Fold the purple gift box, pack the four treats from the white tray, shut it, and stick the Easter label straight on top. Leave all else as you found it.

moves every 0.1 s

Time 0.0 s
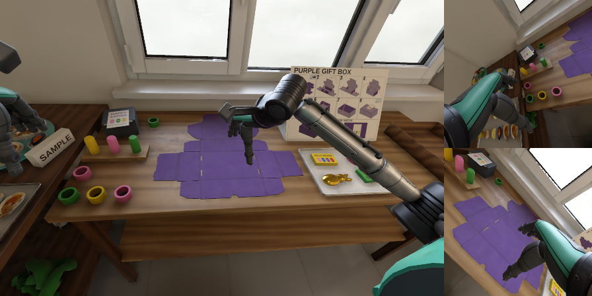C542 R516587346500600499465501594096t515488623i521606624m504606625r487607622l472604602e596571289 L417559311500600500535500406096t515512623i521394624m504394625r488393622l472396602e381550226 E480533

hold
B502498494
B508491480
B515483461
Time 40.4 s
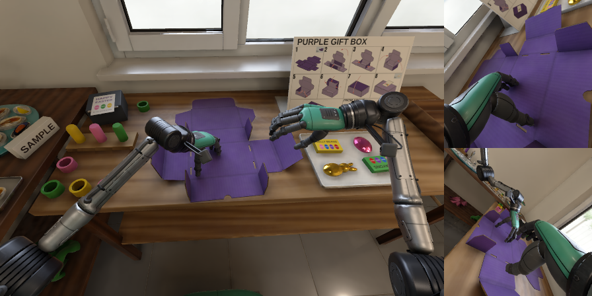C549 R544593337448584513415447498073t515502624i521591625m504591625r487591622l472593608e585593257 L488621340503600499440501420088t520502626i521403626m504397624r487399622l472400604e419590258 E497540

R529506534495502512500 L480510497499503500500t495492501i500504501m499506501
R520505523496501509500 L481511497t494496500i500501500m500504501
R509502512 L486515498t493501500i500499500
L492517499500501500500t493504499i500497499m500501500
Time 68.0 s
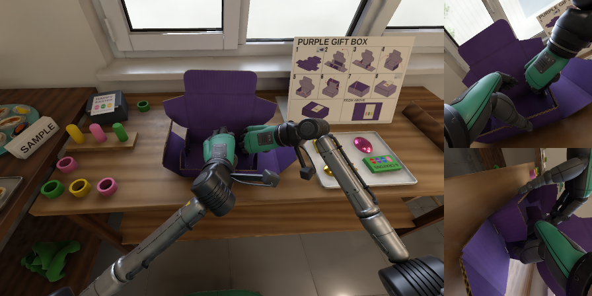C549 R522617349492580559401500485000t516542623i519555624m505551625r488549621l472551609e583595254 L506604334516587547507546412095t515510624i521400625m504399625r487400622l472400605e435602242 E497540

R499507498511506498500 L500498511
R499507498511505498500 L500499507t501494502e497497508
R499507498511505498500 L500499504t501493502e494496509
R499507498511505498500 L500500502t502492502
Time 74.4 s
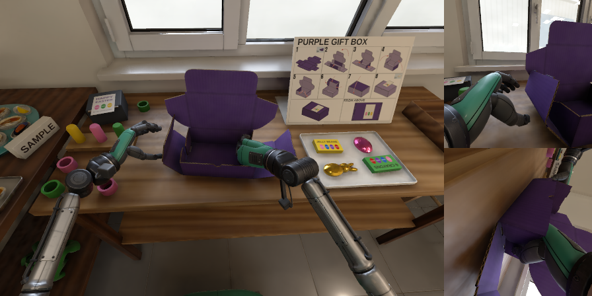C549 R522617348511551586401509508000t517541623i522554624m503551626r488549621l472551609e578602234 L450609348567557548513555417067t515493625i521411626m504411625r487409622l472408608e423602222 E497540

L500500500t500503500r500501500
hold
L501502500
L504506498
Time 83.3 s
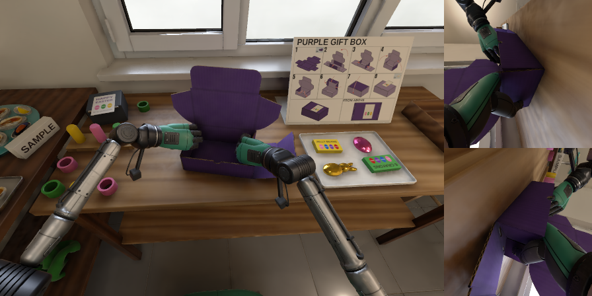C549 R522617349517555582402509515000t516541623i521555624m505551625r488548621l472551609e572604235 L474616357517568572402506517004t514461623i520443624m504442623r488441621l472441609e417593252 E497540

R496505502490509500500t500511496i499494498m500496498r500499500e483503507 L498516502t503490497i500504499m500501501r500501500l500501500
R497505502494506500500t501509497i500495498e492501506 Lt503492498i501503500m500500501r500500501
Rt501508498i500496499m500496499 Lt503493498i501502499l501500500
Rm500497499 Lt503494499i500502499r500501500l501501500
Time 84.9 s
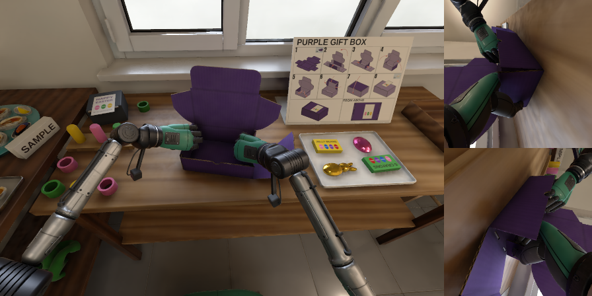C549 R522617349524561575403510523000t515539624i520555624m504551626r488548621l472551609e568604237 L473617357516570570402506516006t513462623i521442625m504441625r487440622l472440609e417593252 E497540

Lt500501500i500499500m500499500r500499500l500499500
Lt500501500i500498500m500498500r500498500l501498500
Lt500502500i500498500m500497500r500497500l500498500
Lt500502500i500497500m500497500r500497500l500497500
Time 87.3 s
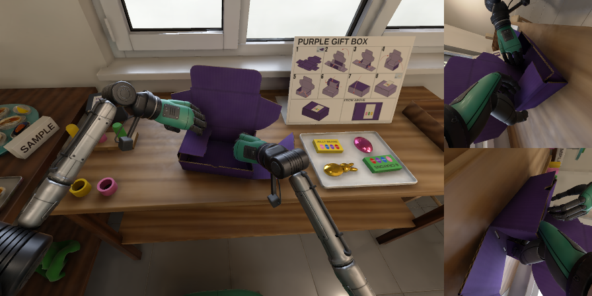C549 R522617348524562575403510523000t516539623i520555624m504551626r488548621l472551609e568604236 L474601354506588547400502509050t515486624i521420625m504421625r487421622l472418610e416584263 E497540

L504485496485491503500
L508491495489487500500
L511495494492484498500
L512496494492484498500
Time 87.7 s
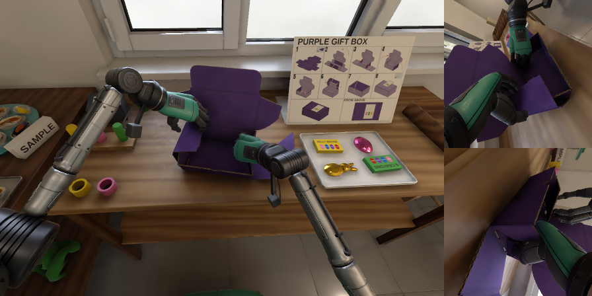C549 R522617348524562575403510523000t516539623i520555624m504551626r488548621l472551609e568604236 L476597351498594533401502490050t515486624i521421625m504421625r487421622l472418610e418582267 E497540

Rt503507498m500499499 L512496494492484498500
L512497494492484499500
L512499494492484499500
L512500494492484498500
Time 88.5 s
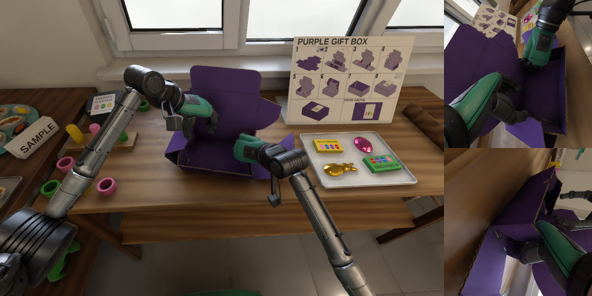C549 R522617348524562575403510523000t516539623i520555624m504551625r488548621l472551609e568604236 L484597347493599512413500451050t514486624i521421625m504421625r487421622l472418610e424584268 E497540

hold
L499500500500500500500
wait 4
L500501500
hold
hold
hold
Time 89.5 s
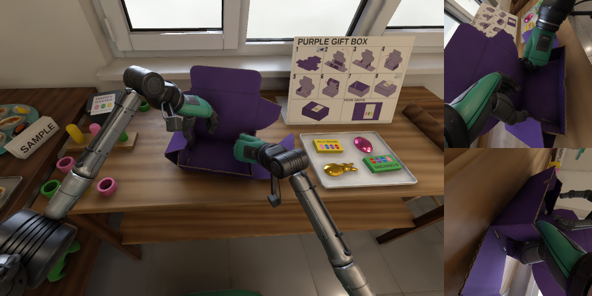C549 R522617348524562575403510523000t516539623i520555624m504551625r488548621l472551609e568604236 L484597346493599512413500451050t514486624i521421625m504421625r487421622l472418610e424584268 E497540

R500505502t503517494i500493498m500496499 L501490496501494496500t501505500i500494500m500494500r501494500l500494500
Rt505529485i500486494m501493497r501497499 L503481491503487491500t501511500i500489500m500488500r501488500l500489498
R500506502t506536479i500481491m501490496r501496498 L510481484504483489500t500516500i500484500m500484500r500484500l500486496
Ri499480490m501490495 L517489479504483489500t500517500i500487500m500484500r500485499l500487495
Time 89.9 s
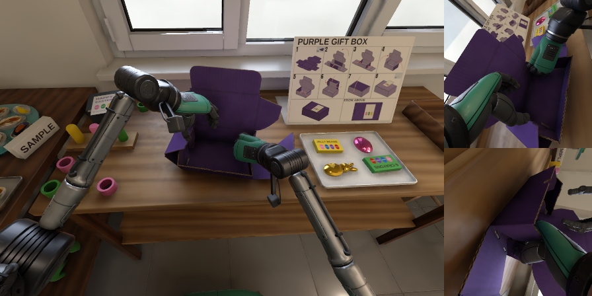C549 R522617349524562575403510523000t517542623i520555624m504551626r488548621l472551609e568604237 L486591343501599516421510439070t515495624i521410625m504410625r488410622l472408608e424587264 E497540

Rm501489495r501495497l500499500 L521496477504484489500i500489500r500489499
R501506501m501489494 L522502477504484488500e512523469
Ri498479490 L522505477504484488500r500498500
Ri497479489m500490495 L521506477504483489500
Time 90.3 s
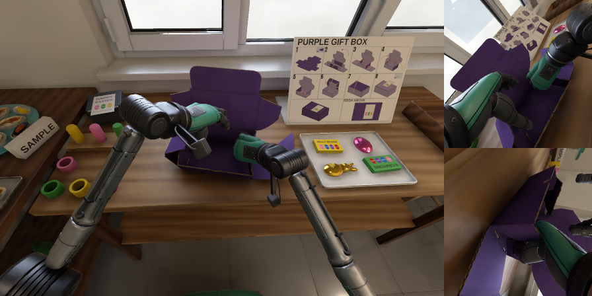C549 R522617349524561575403510523000t518542623i522555625m504551626r488547621l472551609e568604237 L495591334513596523440526424092t515507624i521399625m504400625r488399621l472400604e428596252 E497540

L519511479504483489500
L516517482504483489500
L509525490504484489500e503511463
L503528499504484489500e499507468
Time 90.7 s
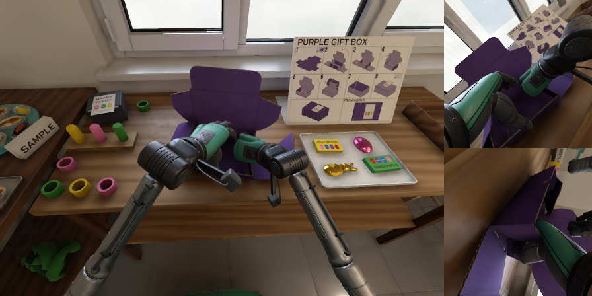C549 R522617349524561575403510523000t518542623i522555624m505551626r488548621l472551609e568604237 L501597327521592533465538415092t515507624i521399625m504400625r488399621l472400604e433603236 E497540

L498527508504484489500e501505474
L497522513503485490500e504503483
L500509517502490493500e503500501
L502499518e499497517
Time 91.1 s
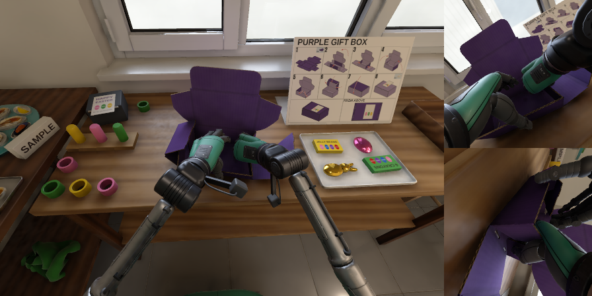C549 R522618349524561575403510523000t518542623i522555624m505551626r488548621l472551609e568604237 L501605332526587542487546412092t515507624i521399625m504400625r488399621l472400604e433604230 E497540

R501507500502501499500 L503494520e495495526
R501507499505502499500e504501491 L502495519t500497501e496495524
R502507498506503498500e506500490 L502496514
R502507497506503498500e505500489 L502499507t501494502
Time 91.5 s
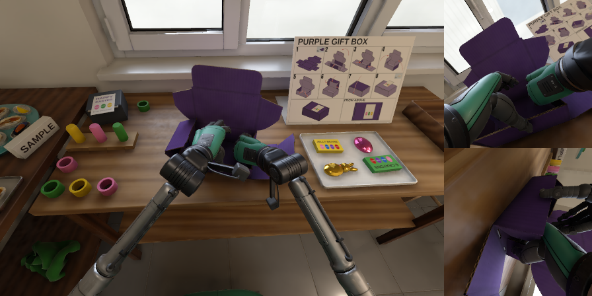C549 R522617348526557578404510526000t517542623i522555624m505551626r488548621l472550609e570604234 L502603338526587542488546412096t514512623i521399625m504400625r488399621l472400604e432602238 E497540

R501507497507503499500e500501487 Lt502492502
R500507496507503499500e497502485 L501500501t503491502
Rt503534480i498479489r501494497e496501488 Lt504491502
R499508497503500498500i498482491m500488492r500496498 L499498500501500499500t503495502i500503500m500503500r500503500l500499500
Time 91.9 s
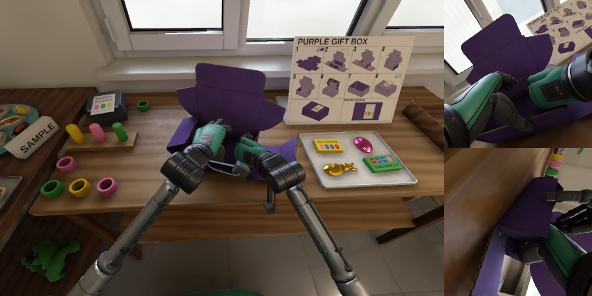C549 R523617348530551580405508530000t518542623i521555624m505551626r488548621l472550609e569605231 L502603339526587542488546412095t513510623i521399625m504400625r488399621l472400604e432602239 E497540

L489489499502501495500t502497501i500508500m500509500r500509500l500503502
L476479498502503491500t502492502i500503501m500501500r500505500l500505502
L462471498502504489500t501478503i500505501m500502500
L454469499502505488500t501464502i500511502m500503500
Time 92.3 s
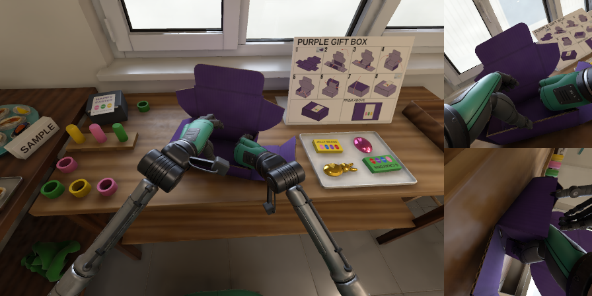C549 R523617348530552580405509530000t517542623i523555624m502551625r487549621l472550609e569605231 L494596338536583543490549413084t515503625i521404626m504404625r488406621l472404606e423601236 E497540

R499508499 L449473502502505488500t501470500i500513501m500507500r500501500l500501501
R499508499503500499500 L447478507502505488500t501479497i500511500m500507500r500503500l501502501
L446488513503505488500t499518498i500493498m500503500r500505500l501504502
L448497517502505488500t499521499i500493498l500502501
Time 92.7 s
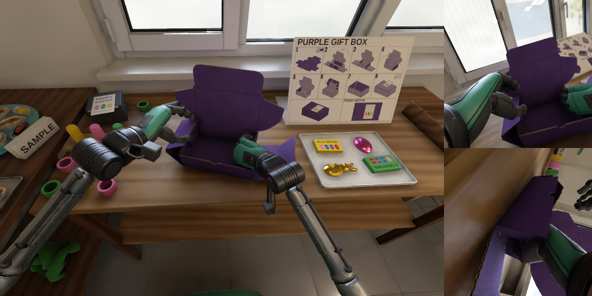C549 R523617348530552580405508530000t517542623i523554624m501551625r487549622l472550609e569605231 L474587340552574542492554416047t516476625i521417627m504411625r488408621l472406607e402591232 E497540

L457505517502504490500t499514500i500500499m500505500r500508500l500507502
L467509516501503491500t499507499i500500499m499500500r500501500l500502501e466464504
L476513514501503492500m500499500e467456512
L482512513501503493500e468446520
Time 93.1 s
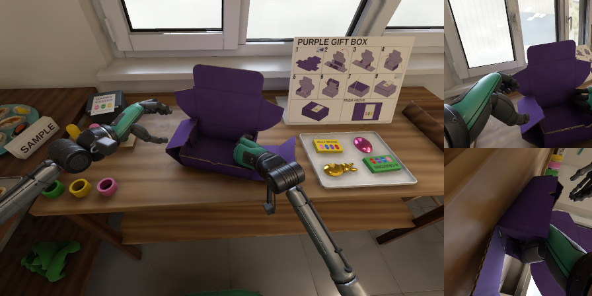C549 R523617348530552580405508530000t517542623i523554624m501551625r487549622l472550609e569605231 L460589346563566541494557418067t515494624i521412625m504412625r488412621l472409609e387575234 E497540

L489512509501502495500t500502500l500499500e475446524
L488512506500500496500e484454521
L490514503500500497500e492470515
L492512503500501497500e497482511
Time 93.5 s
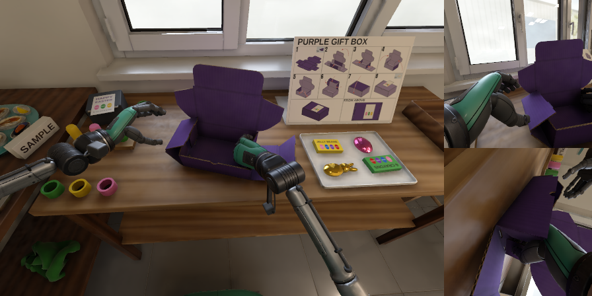C549 R523617348530552580405508530000t517542623i523554624m501551625r487549622l472550609e569605231 L455594349568561541497558419070t515496624i521411625m504411625r488411621l472409609e379557242 E497540

L496514503500501496500e501493510
L496512503500502496500
L496516504501502495500
L495522506502503492500
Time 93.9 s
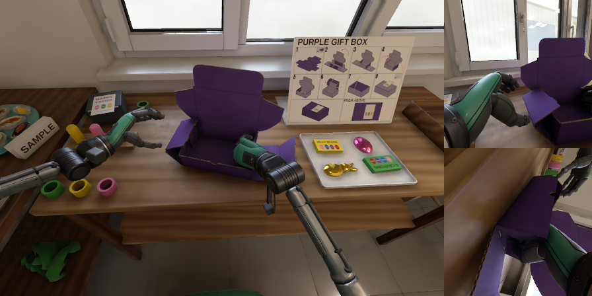C549 R523617348530552580405508530000t517542623i523554624m501551625r487549622l472550609e569605231 L453599351572557540499559419070t515496624i521411625m504411625r488411621l472410609e380555246 E497540

L497521505501503492500
L499512503
L500503501500501499500
hold
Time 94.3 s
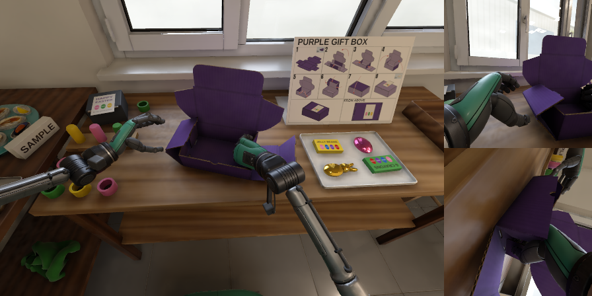C549 R523617347530552580405508530000t517542623i523554624m501551625r487549622l472550609e569605231 L452604352577551539500560420070t515496624i521411625m504411625r488411621l472410609e383557249 E497540

hold
L511507511500504500500
L521513520501508500500
R500508500 L522510518503508503500
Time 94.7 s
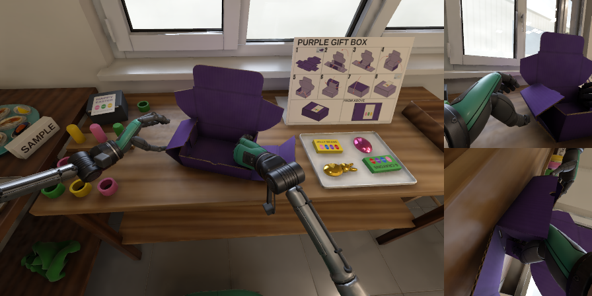C549 R523617348530551580405508530000t517542623i523554624m501551625r487549622l472550609e569605231 L456607356579550535496561421070t515496624i521411625m504411625r488411621l472410609e387559255 E497540

L514502507506505506500
L510496500508503507500
L510495499508503507500
L511496500508503507500
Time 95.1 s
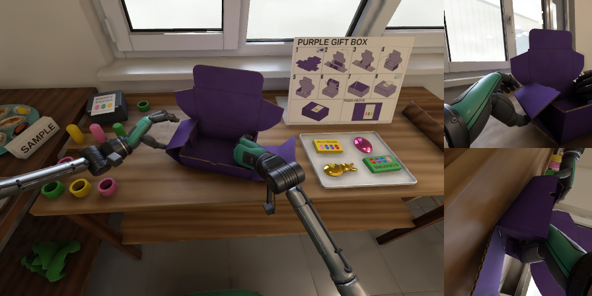C549 R523617348530552580405508530000t517542623i523555624m502551625r487549622l472550609e569605231 L461607357577554535486567427070t515496624i521411625m504411625r488411621l472410609e389559259 E497540

L510496500508503507500
L510496500508503506500
L511496500508503506500
L513498500509505508500
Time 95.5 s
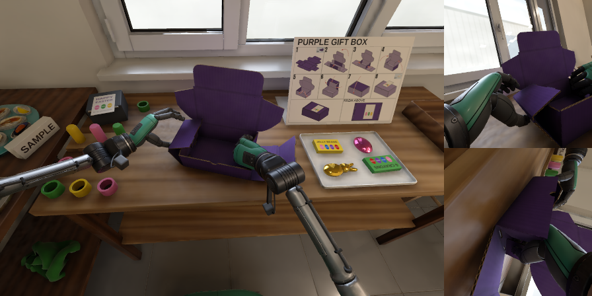C549 R523617347530552580405508530000t517542623i523555624m502551625r487549622l472550609e569605231 L465605357573557538476573436070t515496624i521411625m504411625r488411621l472410609e390559259 E497540

L514500500510506510500
L514501501512507511500
L514501501512507510500
L514501500512507510500t501499500
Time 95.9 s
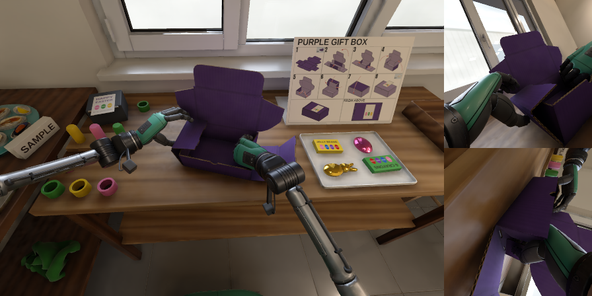C549 R523617347530552580405508530000t517542623i523555624m502551625r487549621l472550609e569605231 L470605358568561541460577451071t514497624i521411625m504411625r488411621l472410609e392559263 E497540

L514501500511506510500i500503500m500503500r500503500l500502500
L511502501510505509500t502491501i500505501m500502500r500506500l500505500
L508503501509505508500t502481500i500509500m500504500l500505500
L506503501509504507500t503471498i500513500m500506499l499501499
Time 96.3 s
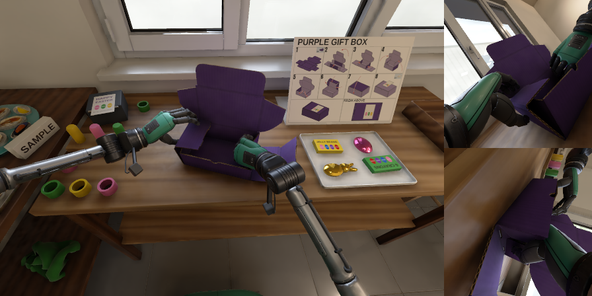C549 R523617348530552580405508530000t518542623i523555624m502550625r487548621l472550609e569605231 L474606358563564545446577466064t513493624i521416626m504413625r488415621l473417611e394559265 E497540

L506502501508504507500t503477498i500509499m500504499l499498498
Ri497481491m503490495r501498499 L506501501508504506500t502507500i500494500m500499500r500497500l499493498
L506501501508504507500t502515500i500490500
L506502501509504507500t502517500i500490500m500497501
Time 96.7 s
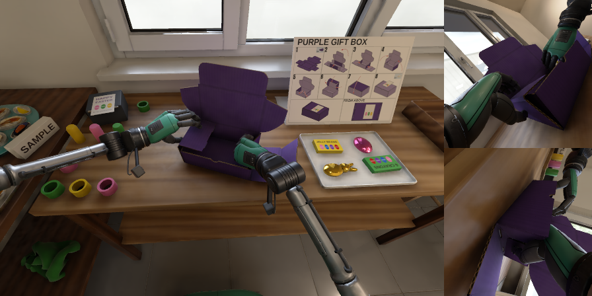C549 R523617348530552580405508531000t518542623i520555625m502550626r488548621l472550609e569605231 L476607358559565549437574478058t514489624i521416625m504415625r488414621l472412609e395558267 E497540

L505503501509504507500t502506500i500501500m500502500r500502500l500501500
L505505502510505509500t501501500r500503500e504495507
L505506502510506511500t501497500
L504506503511506513500t501495500l500502500
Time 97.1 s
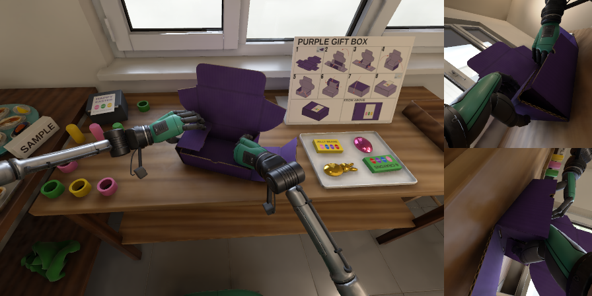C549 R523617347530552580405509530000t518543623i520555625m502551626r488548621l472550609e569605231 L478609359554565554427567493064t516496624i521417625m504417625r488416621l472413609e396556269 E497540

L503506503511505513500t500487500i500505500m500502500r500505500l500504500
L503507502510505513500t500490500i500504500r500505500l500506500
L502508502508504512500t499495500m500501500
L501509503506504512500t499499500i500506500
